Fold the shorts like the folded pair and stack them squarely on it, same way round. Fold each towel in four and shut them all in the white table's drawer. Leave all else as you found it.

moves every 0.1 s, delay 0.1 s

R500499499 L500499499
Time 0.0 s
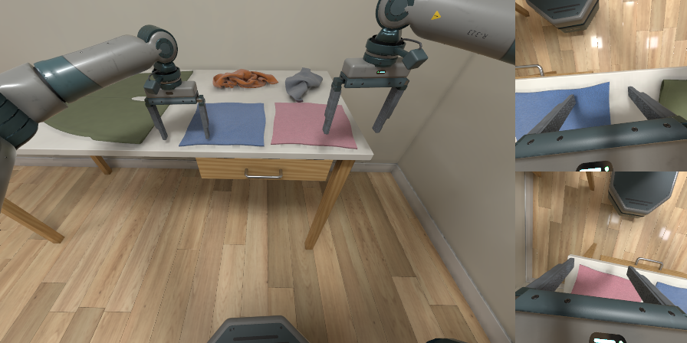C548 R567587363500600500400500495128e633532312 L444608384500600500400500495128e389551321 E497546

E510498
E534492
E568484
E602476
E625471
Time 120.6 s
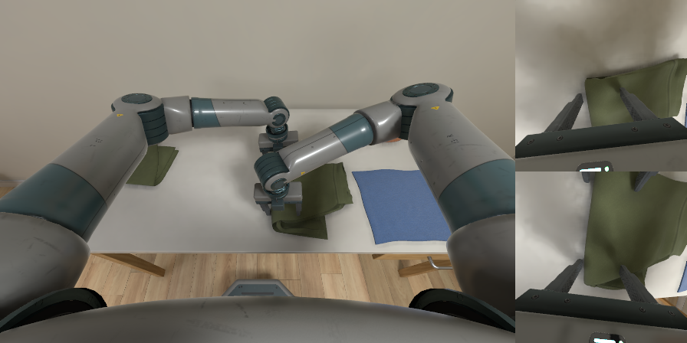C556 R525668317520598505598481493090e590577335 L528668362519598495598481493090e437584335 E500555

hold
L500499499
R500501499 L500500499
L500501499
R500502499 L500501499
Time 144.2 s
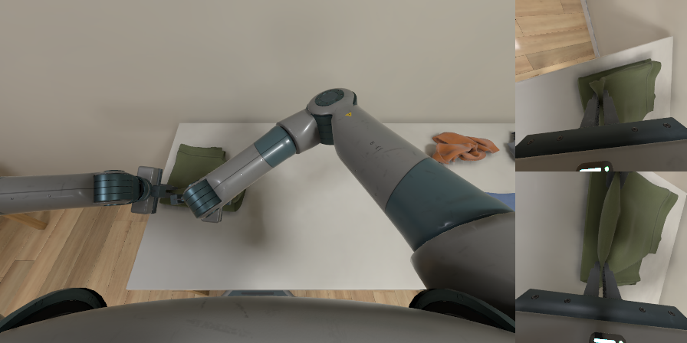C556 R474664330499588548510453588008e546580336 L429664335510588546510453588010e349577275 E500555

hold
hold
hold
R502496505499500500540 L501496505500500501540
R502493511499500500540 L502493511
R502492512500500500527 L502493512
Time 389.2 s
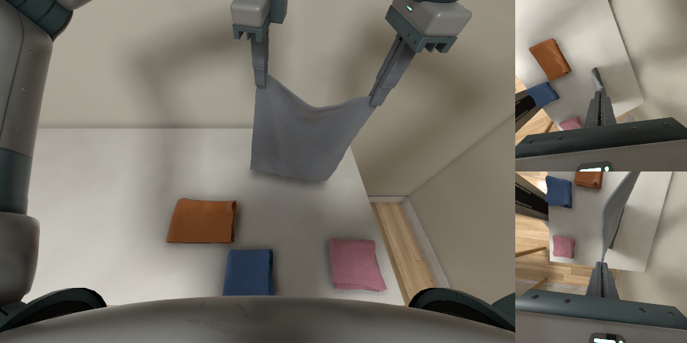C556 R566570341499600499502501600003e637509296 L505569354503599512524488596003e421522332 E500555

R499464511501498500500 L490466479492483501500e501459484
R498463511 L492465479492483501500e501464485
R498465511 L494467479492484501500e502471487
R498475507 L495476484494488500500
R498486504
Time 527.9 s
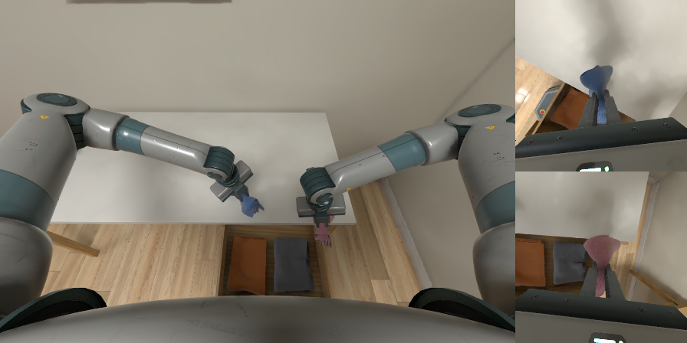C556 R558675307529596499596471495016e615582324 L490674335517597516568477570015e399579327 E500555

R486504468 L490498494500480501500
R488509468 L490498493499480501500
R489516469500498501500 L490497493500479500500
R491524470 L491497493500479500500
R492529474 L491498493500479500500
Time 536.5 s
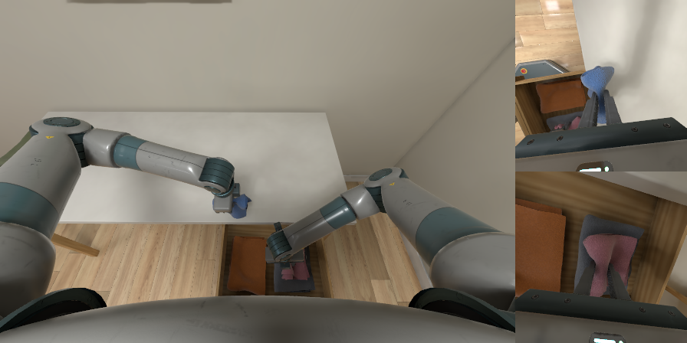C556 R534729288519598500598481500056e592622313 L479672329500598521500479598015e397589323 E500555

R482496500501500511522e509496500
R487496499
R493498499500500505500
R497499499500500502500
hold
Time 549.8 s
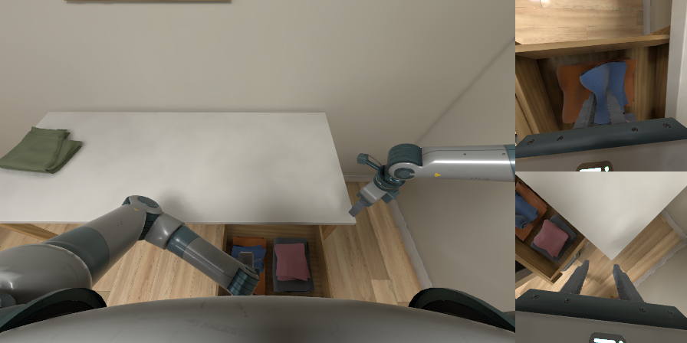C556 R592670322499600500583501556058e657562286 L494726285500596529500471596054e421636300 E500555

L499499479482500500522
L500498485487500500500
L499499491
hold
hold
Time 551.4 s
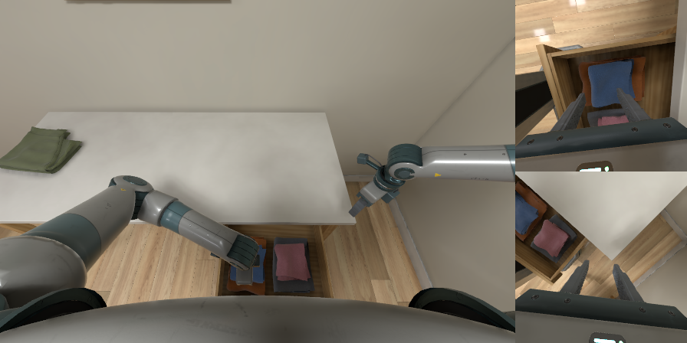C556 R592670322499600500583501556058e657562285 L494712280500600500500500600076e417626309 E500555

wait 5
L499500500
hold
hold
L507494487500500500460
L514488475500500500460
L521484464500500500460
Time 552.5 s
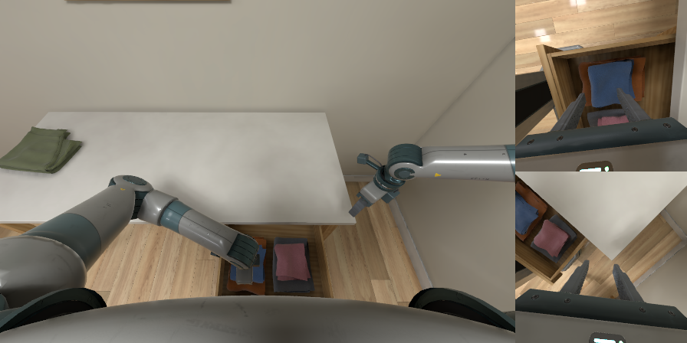C556 R592670322499600500583501556058e657562285 L495711278500600500500500600058e419627308 E500555

L523484462500500500460
L523488461500500500466
L523492461e536518488
L523496459501500500500
L524498458502500500500
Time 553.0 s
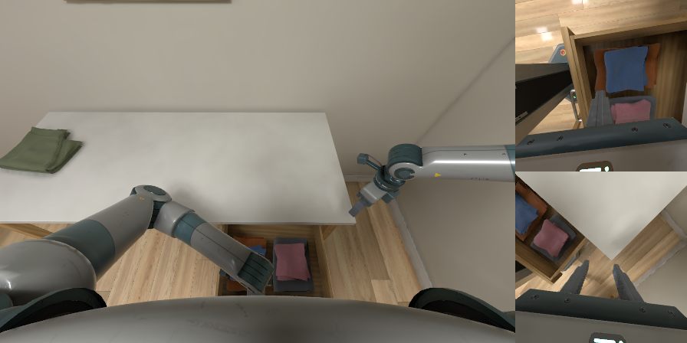C556 R592670322499600500583501556058e657562285 L504706263500600500500500600000e432635304 E500555

L524499456503500500500
L523500457504500500500
L521500458504500500500
L518501460504500500500
L515508462503500500500e530516473
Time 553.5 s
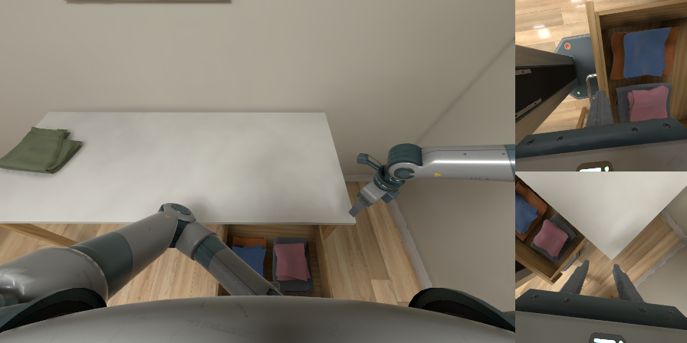C556 R592670322499600500583501556058e657562286 L514706246500600504500496600000e448644293 E500555

L511518463503500500500e524515472
L508530469503500500500e517514473
L505538476504500500500e510512475
L503542486504500499500e504510480
L501543493504500499500e501508485
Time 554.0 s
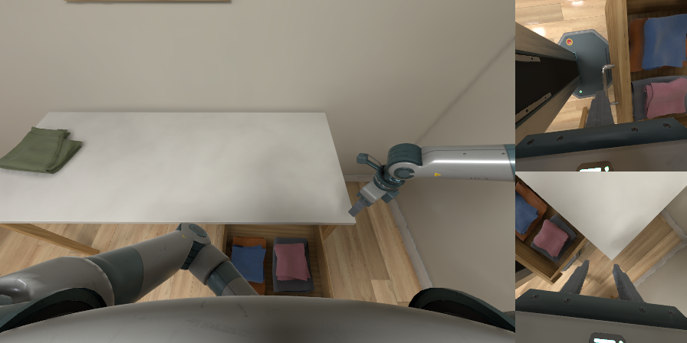C556 R592670322499600500583501556058e657562286 L519716234499600509500491600000e455650282 E500555

L500545498503500499500
L499544500503500500500e495508483
L499532501e494507486
Le495504491
hold
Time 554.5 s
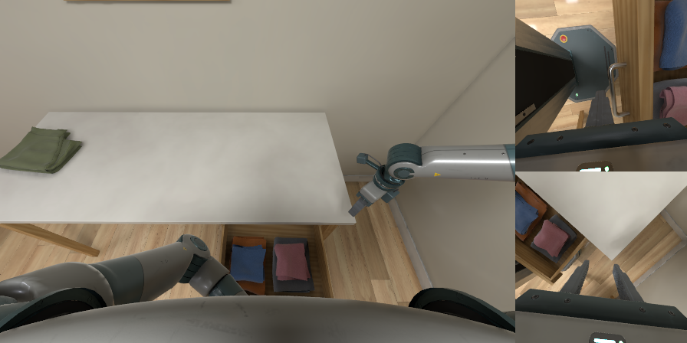C556 R592670322499600500583501556058e657562286 L519733233499599514499486599000e454653276 E500555

hold
hold
L499500502
L499500505
L499500508
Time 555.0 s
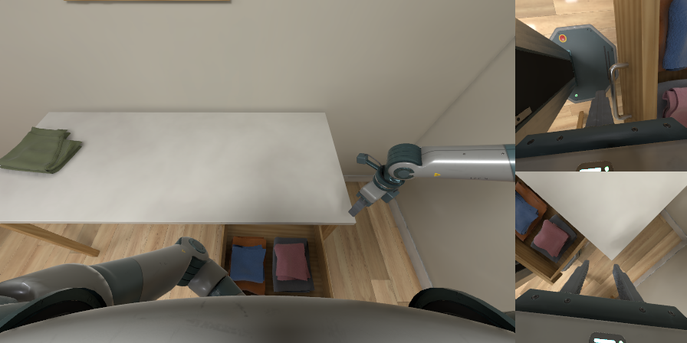C556 R592670322499600500583501556058e657562286 L519734234499599514499486599000e453653276 E500555

L499499510
L500499511
L500499512
L500500513
L500500519
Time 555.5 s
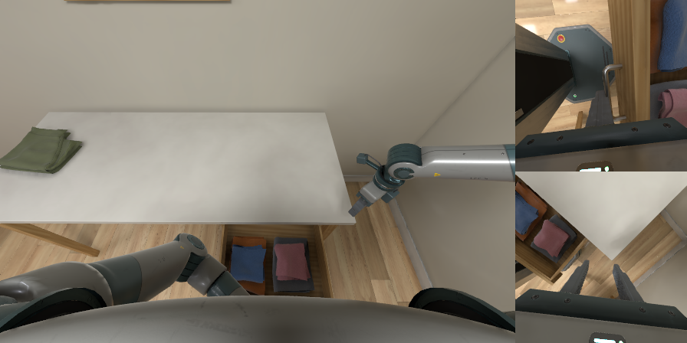C556 R592670323499600500583501556058e657562286 L519734238499599513499487599000e452652279 E500555

L500500524
R499499500 L500500529
L500500535e495489522
L500500539e495487524
L499500542e494486526
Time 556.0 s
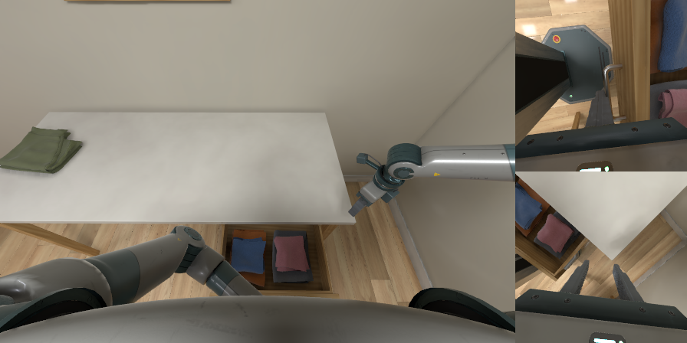C556 R592670323499600500583501556058e657562286 L519734248499599513499487599000e451649285 E500555

L499500545e493485526
L499500548
L499500550
L499500551
L499500552
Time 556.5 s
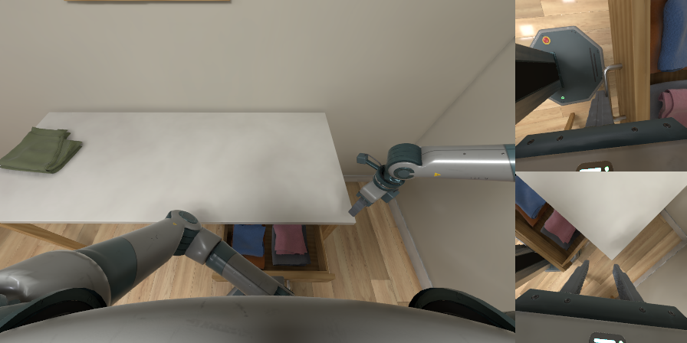C556 R592670323499600500583501556058e657562286 L519734265499599513499487599000e447644294 E500555

L499500551e494482525
L499500551
L499500550
L499500549
L499500547
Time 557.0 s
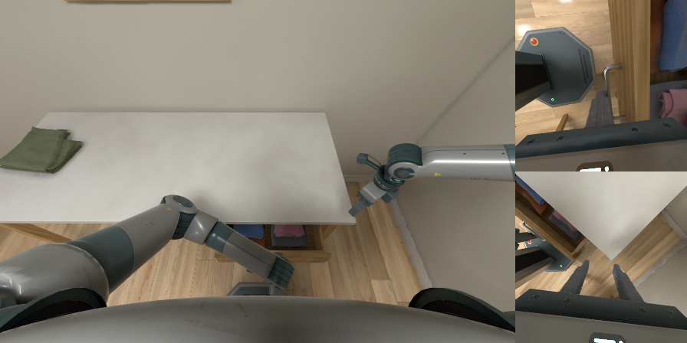C556 R592670323499600500583501556058e657562286 L519734283499599513499487599000e445637303 E500555

L499500544
L499500541
L499500538e499486514
L499500534
L499500531
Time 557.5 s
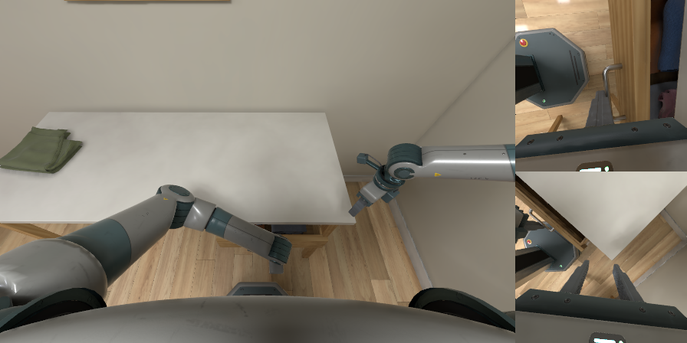C556 R592670322499600500583501556058e657562286 L519734298499599513499487599000e444633308 E500555

L499499526
L499499523
L499499519
L499499515
L499499511
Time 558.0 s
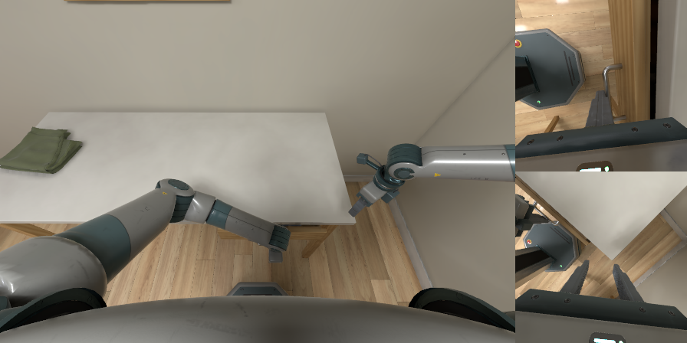C556 R592670322499600500583501556058e657562286 L519734305499599513499487599000e444630310 E500555

hold
hold
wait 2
L499499506
L499499507
L499499509
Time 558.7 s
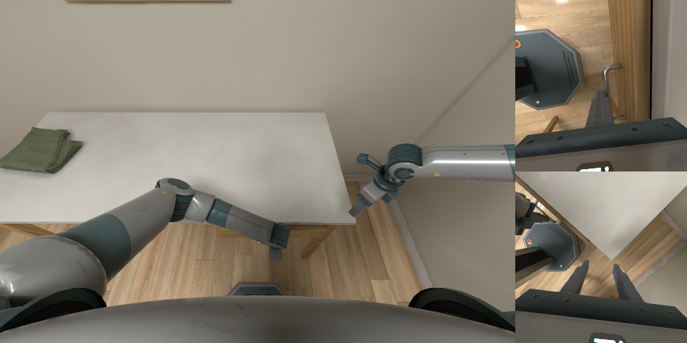C556 R592670322499600500583501556058e657562286 L519734306499599513499487599000e444630310 E500555

L499499509
L499499509
L499499509
L499499509
L499499509
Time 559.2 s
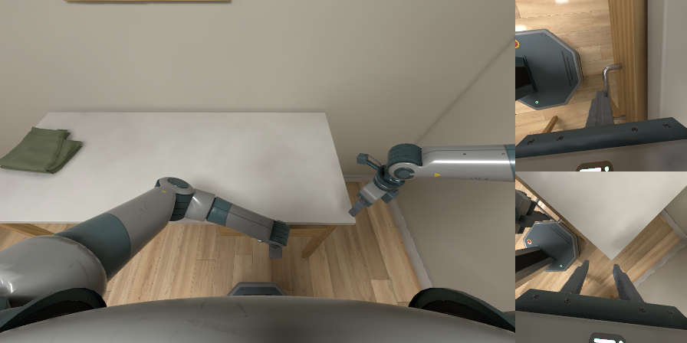C556 R592670322499600500583501556058e657562286 L519734308499599513499487599000e444630311 E500555

L499499509
L499499509
L499499510
L499499510
L499499509
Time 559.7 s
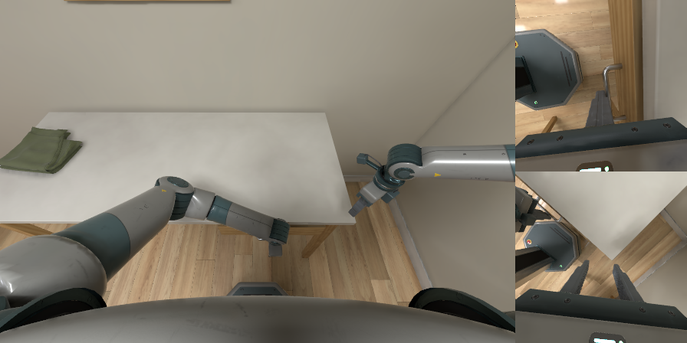C556 R592670322499600500583501556058e657562286 L519734310499599513499487599000e444629311 E500555

L499499509
L499499509
L499499509
L499499509
L498499509
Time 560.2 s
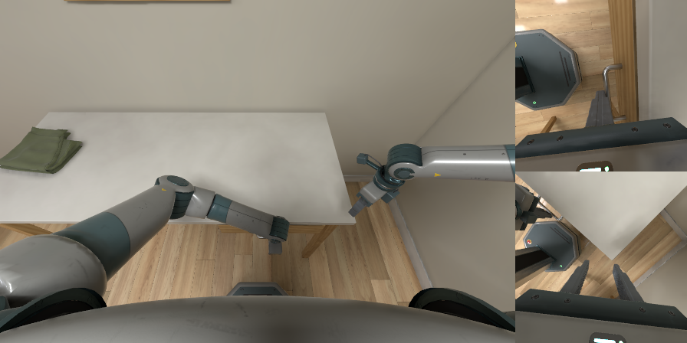C556 R592670322499600500583501556058e657562286 L519734312499599513499487599000e444629311 E500555

L498499509
L498499509
L499499509
L499499509
L499499510
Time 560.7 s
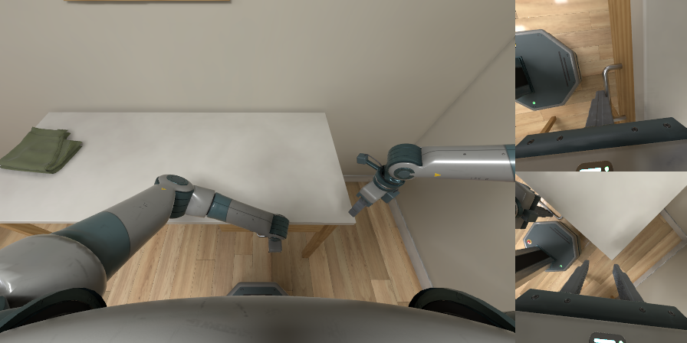C556 R592670322499600500583501556058e657562286 L519734313499599513499487599000e444628312 E500555

L499499512
hold
hold
L499500500500500500500
L499500500501500500500
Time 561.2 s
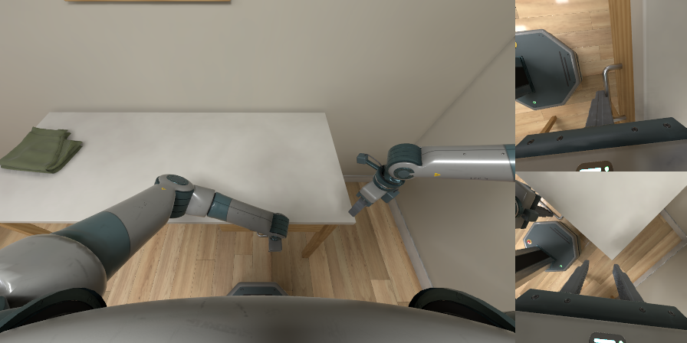C556 R592670323499600500583501556058e657562287 L519734313499599512499488599000e444628312 E500555

hold
hold
hold
hold
L498498492502501500500
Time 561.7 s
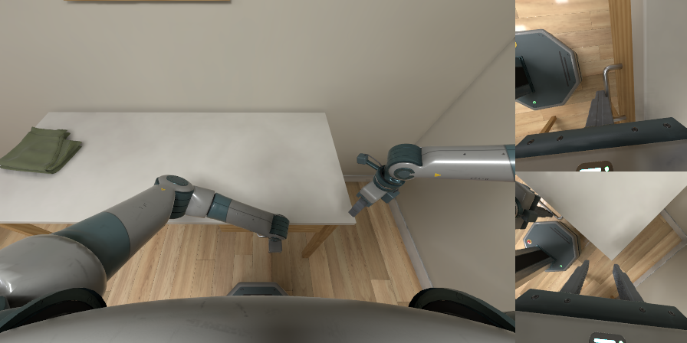C556 R592670322499600500583501556058e657562286 L519734313499599512499488599000e444629311 E500555

L498497482
L499496472
L499496470
L499497478
L499498487
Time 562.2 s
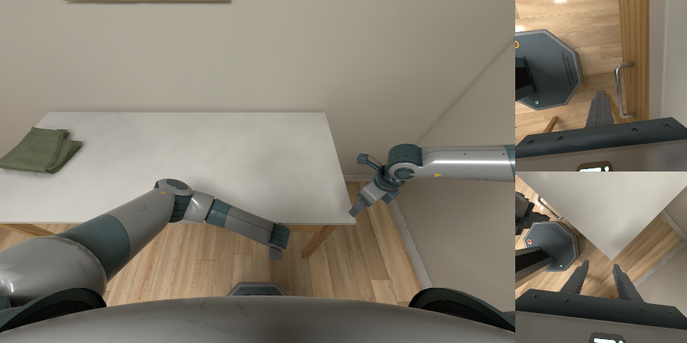C556 R592670322499600500583501556058e657562285 L519733304499599514500486599000e443631309 E500555

hold
hold
hold
hold
L492485488499500500540
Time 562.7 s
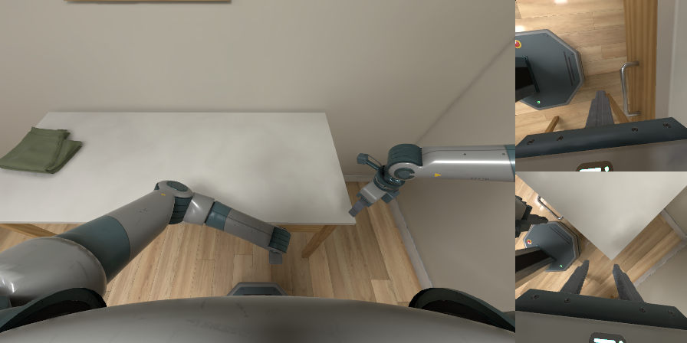C556 R592670322499600500583501556058e657562285 L519733303499599514500486599000e443631308 E500555

L484471477498500500540e483491508
L476459470497500499540e474488511
L471458470497500500540e471486511
L468459475497500500537
L465461481497500500500
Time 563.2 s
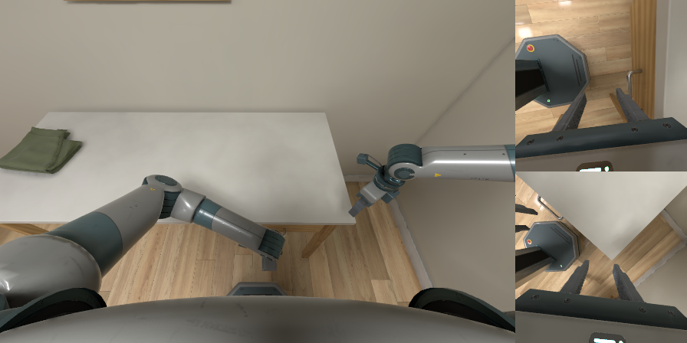C556 R592670322499600500583501556058e657562285 L510719293500599511500489599080e433627312 E500555

L462463485497500500500
L459464487496500500500
L457465487
L454466488496500500500
L452467489e454475504
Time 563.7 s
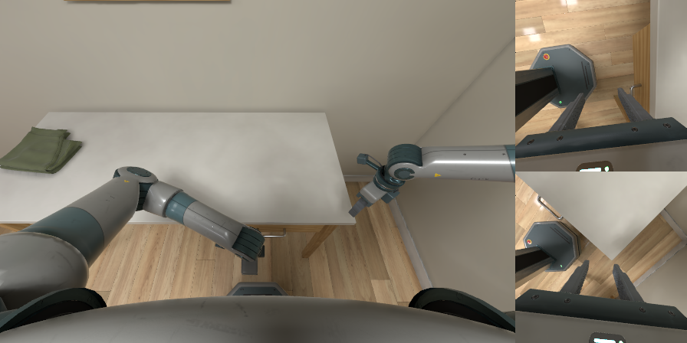C556 R592670322499600500583501556058e657562285 L494704287501600507500493600080e417620314 E500555

L449468490497500501500
L447470491497500501500
L444471491496500501500
L441473492496500500500
L442475493497500500500
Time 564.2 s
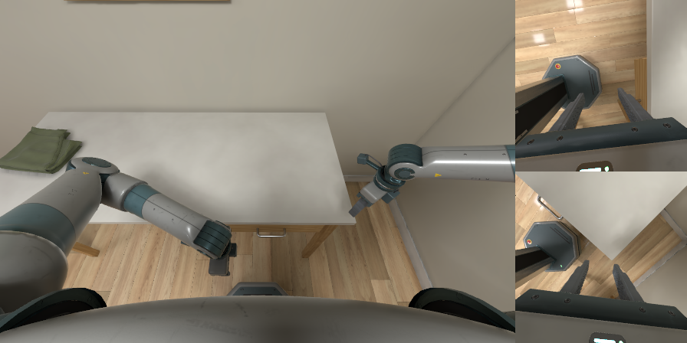C556 R592670322499600500583501556058e657562285 L473692284500600502500498600080e394609312 E500555

L457483495
L476491497499500500500
L493497498
L499499499
hold
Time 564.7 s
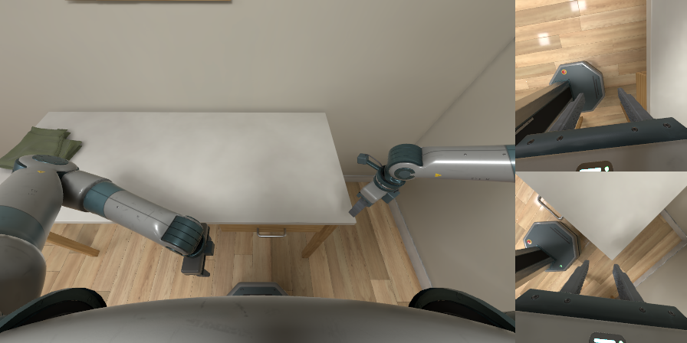C556 R592670322499600500583501556058e657562285 L462688283501600500500500600080e383602308 E500555

hold
hold
hold
hold
hold
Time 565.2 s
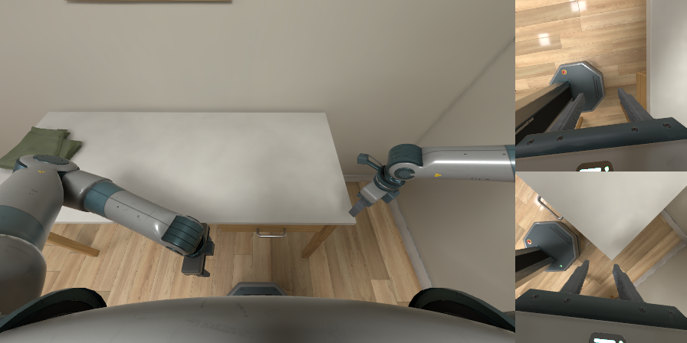C556 R592670322499600500583501556058e657562285 L462688283500600500500500600080e383602308 E500555

hold
hold
hold
hold
hold
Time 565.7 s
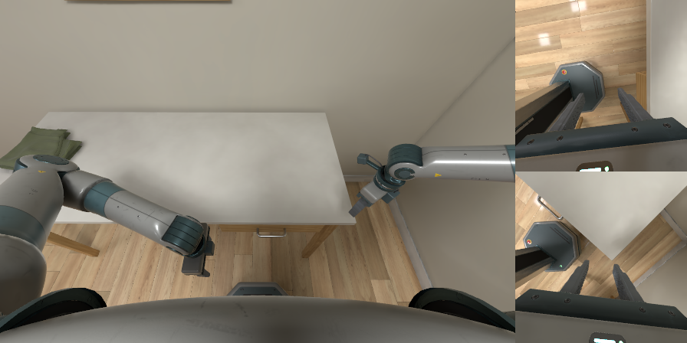C556 R592670322499600500583501556058e657562285 L462688283500600500500500600080e383602308 E500555

hold
hold
hold
hold
hold
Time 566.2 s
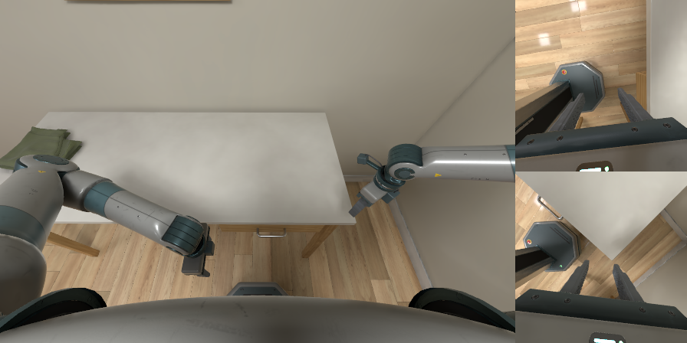C556 R592670322499600500583501556058e657562285 L462688283500600500500500600080e383602308 E500555

done
